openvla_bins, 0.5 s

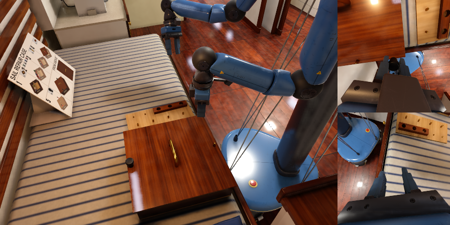R 25 -307 1175, 12 97 21, -84 21 -50, 40. L 122 -7 872, 6 71 70, 12 -71 70, 26. Base. Camera 1484, -7 -71 -70

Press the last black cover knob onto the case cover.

128 128 128 128 128 128 110 144 162 87 128 128 128 61 128 128 128
